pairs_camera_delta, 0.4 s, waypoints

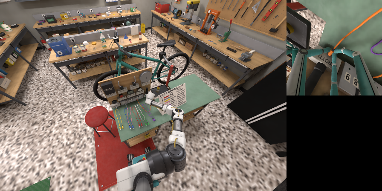R 61 25 1381, -9 7 99, -91 40 -11, 5, tips 0 -19 198, 4 1 200, -3 2 200. Base. Camera 1166, -1 -59 -80

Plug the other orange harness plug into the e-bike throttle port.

position x=-3 y=-5 z=+2 rotation rx=+0.2 ry=-0.2 rz=-0.1 grip=+29 thumb thumb_x=+0 thumb_y=+22 thumb_z=-7 index index_x=-33 index_y=-17 index_z=-18 middle middle_x=+32 middle_y=-18 middle_z=-18 | base forward=+0 left=+0 turn_left=+0.0
